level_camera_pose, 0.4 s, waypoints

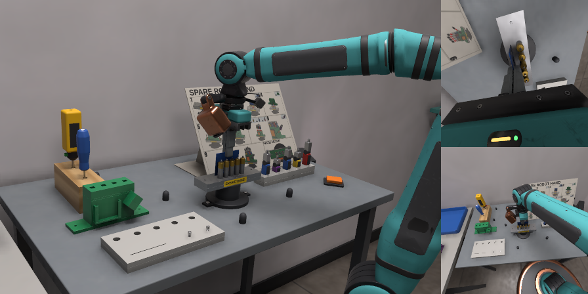R 43 337 1091, 0 100 0, 63 0 -78, 1. Camera 474, 2 29 96, 100 -7 0
R511584523500600500563500422001

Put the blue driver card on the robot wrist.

R511585523500600500563500422017
